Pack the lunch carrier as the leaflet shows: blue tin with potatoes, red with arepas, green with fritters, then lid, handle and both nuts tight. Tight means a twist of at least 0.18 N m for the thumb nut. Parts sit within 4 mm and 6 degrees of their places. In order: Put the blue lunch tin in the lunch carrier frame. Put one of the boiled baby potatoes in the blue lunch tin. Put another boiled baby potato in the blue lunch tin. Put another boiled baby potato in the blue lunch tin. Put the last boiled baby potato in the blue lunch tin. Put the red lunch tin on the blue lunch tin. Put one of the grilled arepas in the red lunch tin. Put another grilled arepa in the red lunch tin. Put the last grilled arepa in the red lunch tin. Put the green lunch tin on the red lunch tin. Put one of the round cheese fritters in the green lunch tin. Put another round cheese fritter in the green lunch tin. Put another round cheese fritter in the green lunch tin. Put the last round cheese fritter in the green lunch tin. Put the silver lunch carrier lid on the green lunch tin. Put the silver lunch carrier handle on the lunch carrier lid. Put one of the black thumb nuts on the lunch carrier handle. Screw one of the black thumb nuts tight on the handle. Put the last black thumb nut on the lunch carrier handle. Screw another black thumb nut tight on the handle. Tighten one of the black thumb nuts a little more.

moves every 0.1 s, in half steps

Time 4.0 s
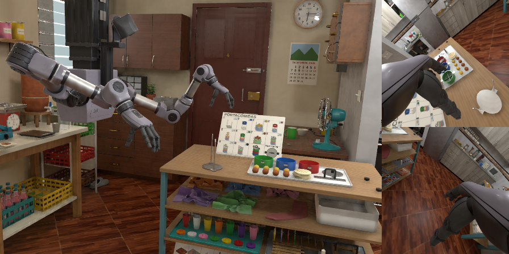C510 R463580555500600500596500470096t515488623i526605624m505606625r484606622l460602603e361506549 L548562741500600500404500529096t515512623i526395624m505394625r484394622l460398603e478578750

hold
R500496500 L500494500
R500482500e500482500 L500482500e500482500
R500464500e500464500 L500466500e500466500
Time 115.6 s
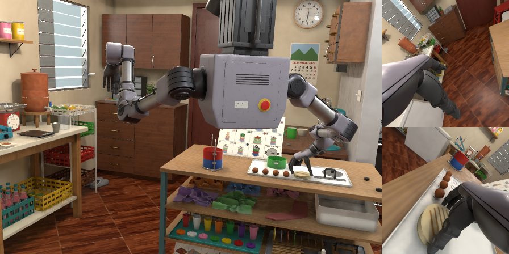C510 R654643698492600503405491529081t516475618i523572627m505571627r489540567l473537560e672568618 L410542682500600500528500404096t515512623i526395624m505394625r484394622l460398603e440558618

R500502500m500489497
Rt500508503
Rt499510504
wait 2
R494476501
R482454505499498502500
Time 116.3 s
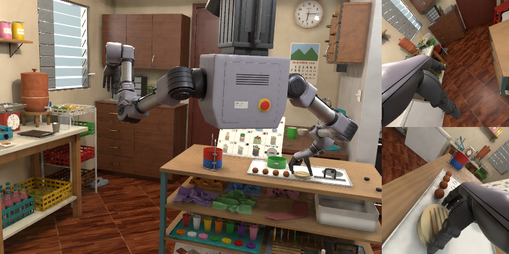C510 R653641698492600503405492529079t516476618i523572627m505570627r489540567l473537560e673567618 L410542682500600500528500404096t515512623i526395624m505394625r484394622l460398603e440558618

R453448512499496504500
R422454519500494510500
R405462522500492510500
R401464524500490510500
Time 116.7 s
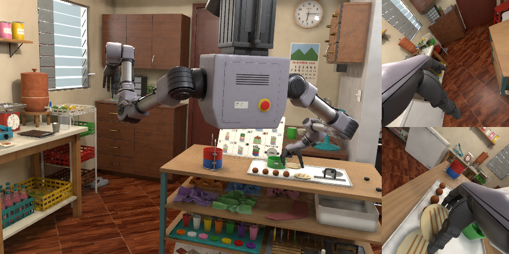C510 R639632702487599503404487525079t516476618i523572627m505570627r489540567l473537560e673567619 L410542682500600500528500404096t515512623i526395624m505394625r484394622l460398603e440558618

R401464524500490510500
R401464524500492510500
R400462526500492510500
R401462524502490511500
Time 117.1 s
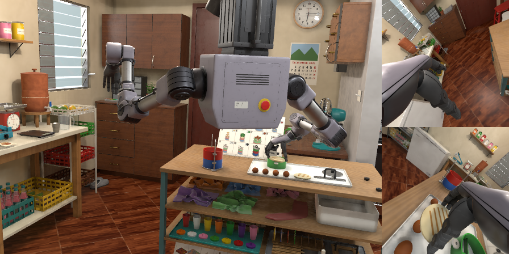C510 R618624707480598502404480519079t516476618i523572627m505570627r489540567l473537560e662577625 L410542682500600500528500404096t515512623i526395624m505394625r484394622l460398603e440558618

R401462524503490509500
R399464523502492508500
R401464524500492510500
R400464526500490510500
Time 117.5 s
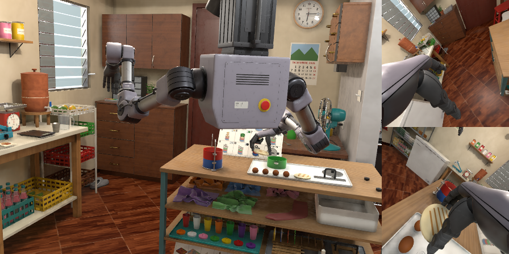C510 R597616712473596502404473512079t516476618i523572627m505570627r489540567l473537560e647586633 L410542682500600500528500404096t515512623i526395624m505394625r484394622l460398603e440558618

R403464525502492508500
R400464526502492508500
R404464524500492510500
R401464524500490510500
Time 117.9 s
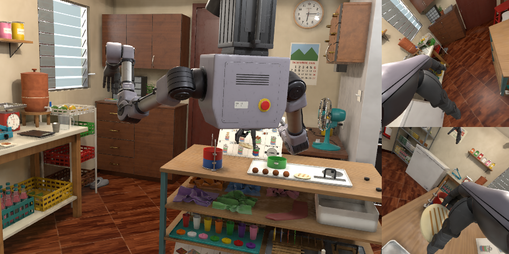C510 R576609717467594500406467506079t516476618i523572627m505570627r489540567l473537560e628590642 L410542682500600500528500404096t515512623i526395624m505394625r484394622l460398603e440558618

R401464524502490508500
R401464524502492508500
R401462524502492508500
R401464524500492510500
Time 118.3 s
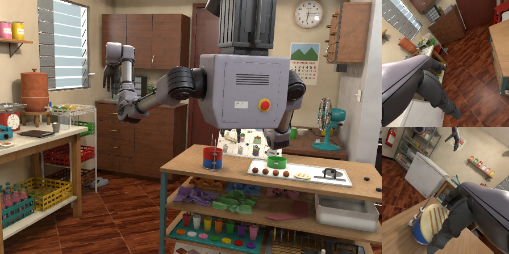C510 R555601723461592498408461500079t516476618i523572627m505570627r489540567l473537560e608588650 L410542682500600500528500404096t515512623i526395624m505394625r484394622l460398603e440558618

R400466526502492511500
R406476523503492509500
R430514517501494506500
R456554511501496503500
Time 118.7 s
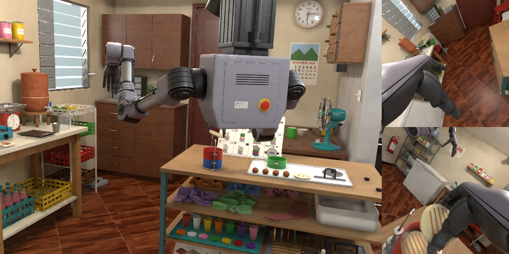C510 R536598728455589497411455494079t516476618i523572627m505570627r489540567l473537560e593581656 L410542682500600500528500404096t515512623i526395624m505394625r484394622l460398603e440558618

R481566504
R496548502
R502526501
hold
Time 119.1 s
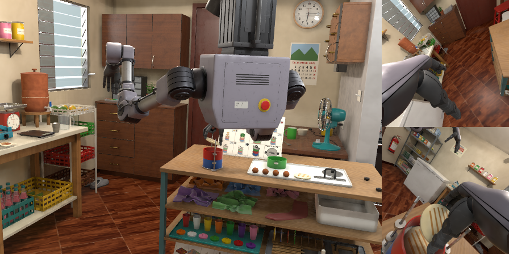C510 R534608728455589496411455493079t516476618i523572627m505570627r489540567l473537560e591581656 L410542682500600500528500404096t515512623i526395624m505394625r484394622l460398603e440558618

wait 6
R500500500
hold
hold
R500514500499500502500
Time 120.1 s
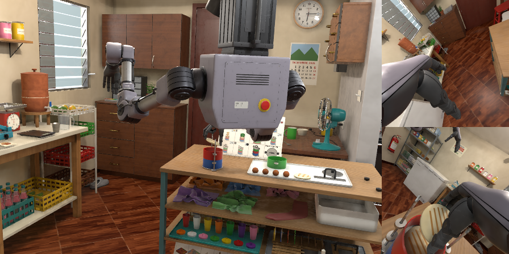C510 R534609728455589496411455493079t516476618i523572627m505570627r489540567l473537560e591581656 L410542682500600500528500404096t515512623i526395624m505394625r484394622l460398603e440558618

R500528500
R500538500499500502500
R500536500
R500536500
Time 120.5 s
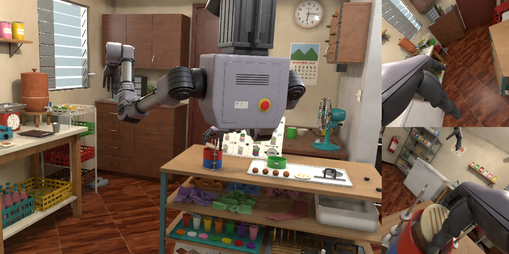C510 R534616728454589496412454493079t516476618i523572627m505570627r489540567l473537560e591581656 L410542682500600500528500404096t515512623i526395624m505394625r484394622l460398603e440558618

R500534500
R500532500
R500526500
R500516500
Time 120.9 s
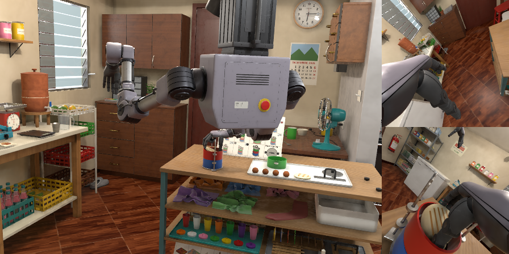C510 R534622728454589496412454493079t516476618i523572627m505570627r489540567l473537560e591581656 L410542682500600500528500404096t515512623i526395624m505394625r484394622l460398603e440558618

hold
hold
hold
Rt500498499i501509500m500510500
Rt500498498i501511500m500509500
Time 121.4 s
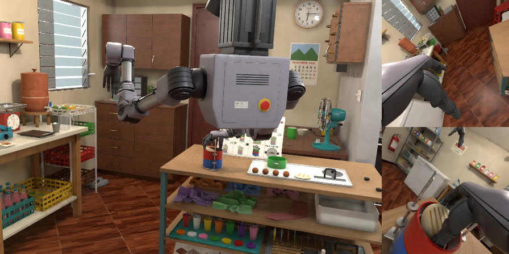C510 R534622728454589496411454493084t517476618i523576627m505575627r489540567l473537560e591580656 L410542682500600500528500404096t515512623i526395624m505394625r484394622l460398603e440558618

Ri501511500m500509500
Rt500501500i500503500m500503500
Rt501508504i500497500m500499500
Ri499494500m500497500
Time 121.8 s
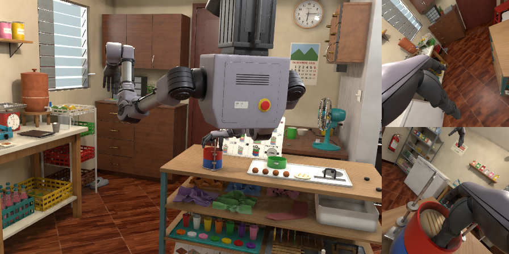C510 R534622728455589496411454493087t517478619i523580627m505579627r489540567l473537560e591580657 L410542682500600500528500404096t515512623i526395624m505394625r484394622l460398603e440558618

hold
hold
Rm500499500
hold
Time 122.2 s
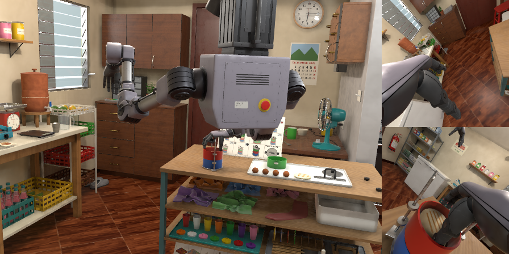C510 R534623728455589496411455493082t517480620i523577627m505577627r489540567l473537560e591580657 L410542682500600500528500404096t515512623i526395624m505394625r484394622l460398603e440558618

hold
R494498498
R494484498
R494468498
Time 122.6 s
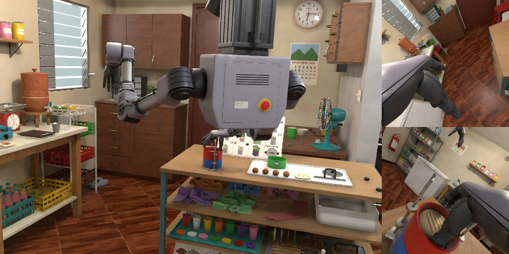C510 R534621728455589496411455493082t517480620i523577627m505577627r489540567l473537560e591581656 L410542682500600500528500404096t515512623i526395624m505394625r484394622l460398603e440558618

R496462499
R497468498
R497482498t500503501
hold
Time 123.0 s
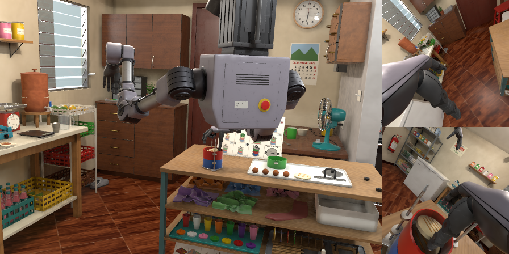C510 R534615728454589496411454493080t517482621i523577627m505577627r489540567l473537560e591581656 L410542682500600500528500404096t515512623i526395624m505394625r484394622l460398603e440558618

hold
R492504497500500493500t499514504i501511498m500511498
R486508495502500482500t497526504i501514499m500514499
R477514491504500473500t498527503i501515499m500515499
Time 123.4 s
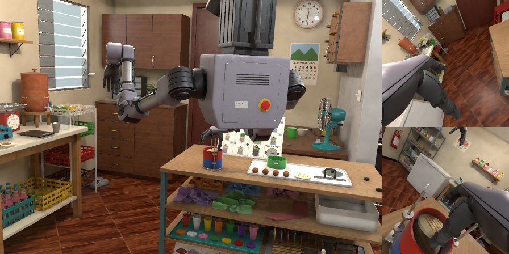C510 R534616728463593497408463493085t515489623i524589626m505588626r489540567l473537560e589581655 L410542682500600500528500404096t515512623i526395624m505394625r484394622l460398603e440558618

R471518490503500468500t498523504i501512500m500512500
R461522486502500465500t500515504i501511500m500511500
R464522485504500466500t501508503i501509500m500511500
R472524488503500471500t502508503i501507499m500509500
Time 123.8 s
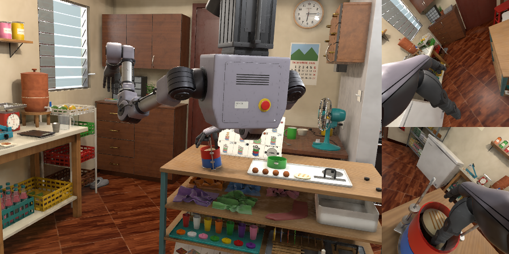C510 R530621726487599499401487493096t513487623i526603625m505603626r489540567l473537560e578580653 L410542682500600500528500404096t515512623i526395624m505394625r484394622l460398603e440558618

R478526490502498479500t502511503m500505499
R483526493501498488500
R487526494t503518506i500501500
R491518496t503520507
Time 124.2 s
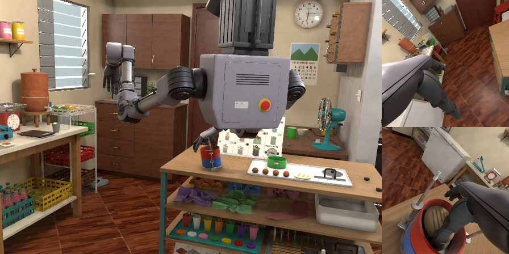C510 R529625725496600500400496492096t514482620i526606624m505606625r489540567l473537560e573578653 L410542682500600500528500404096t515512623i526395624m505394625r484394622l460398603e440558618

Rt503521506
R491504499499500504500t503523506
R496502502t502524506
R499502504t502525506
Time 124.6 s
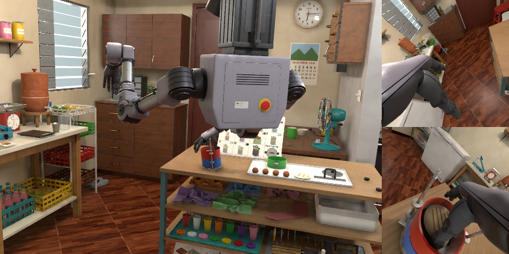C510 R530626726496600500400496492096t516485622i526606624m505606625r489540567l473537560e574578653 L410542682500600500528500404096t515512623i526395624m505394625r484394622l460398603e440558618

R498502503
R494502501t501523505
R491500499t500522505
R489490498
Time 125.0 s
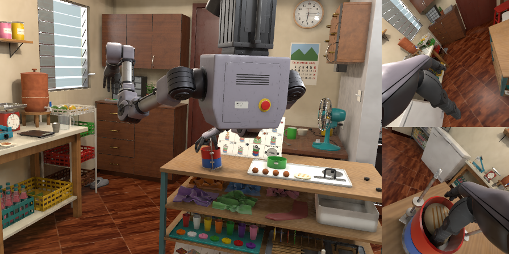C510 R531626726496600500400496492096t516488623i526606624m505606625r489540567l473537560e575577654 L410542682500600500528500404096t515512623i526395624m505394625r484394622l460398603e440558618

R488478497
R488474497t500520504
R491478499t499516503
R494486498t499513502
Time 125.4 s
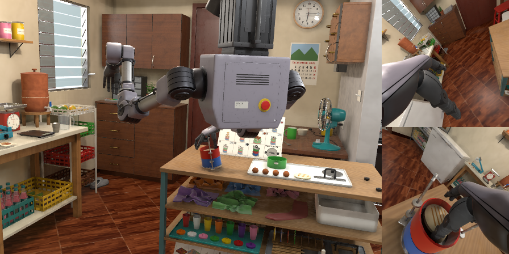C510 R531621726496600500400496492096t516494625i526606624m505606625r489540567l473537560e574577654 L410542682500600500528500404096t515512623i526395624m505394625r484394622l460398603e440558618

Rt499511502
Rt500511502
Rt500512502
R489502498
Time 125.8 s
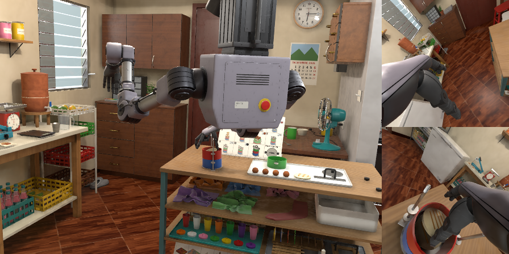C510 R531620726496600500400496492096t515487623i526606624m505606625r489540567l473537560e574577654 L410542682500600500528500404096t515512623i526395624m505394625r484394622l460398603e440558618

Rt500515503
Rt501516504
hold
Rt501517504
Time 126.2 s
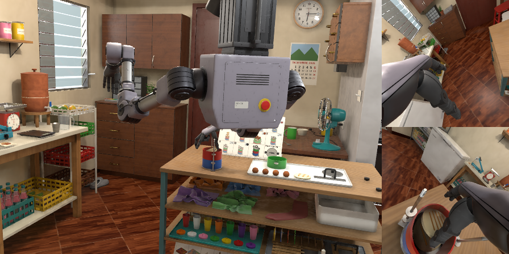C510 R531620726496600500400496492096t515486622i526606624m505606625r489540567l473537560e574577654 L410542682500600500528500404096t515512623i526395624m505394625r484394622l460398603e440558618

hold
Rt501518504
hold
R491498496t501515504i500498501m500497501
R491476496t500508502i500495501m500494500
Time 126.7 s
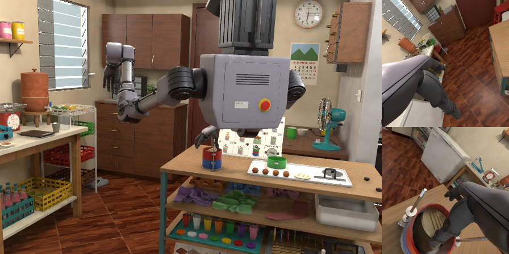C510 R531620726496600500400496492096t515487623i526605625m505606625r489540567l473537560e574577654 L410542682500600500528500404096t515512623i526395624m505394625r484394622l460398603e440558618

R492450497t500506502i499492501m500491500
R496420499t500501500m500490500
R506406499t500497499i500496500m500495500
R533420494500502500500i500496500m500496500
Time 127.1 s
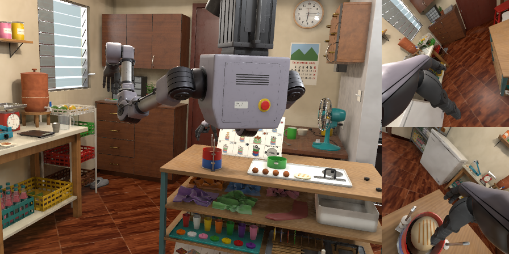C510 R530605726495600500400495492092t515489623i525597626m505595625r489540567l473537560e573575655 L410542682500600500528500404096t515512623i526395624m505394625r484394622l460398603e440558618

R564452488500504500500t500511503m500497500r500500499l500500499
R588494481499504502500t500504501i500500499m500499500l500501500
R600518479499504502500t500505501i500499500l500500501
R603532476497504501500t500502499l500500501
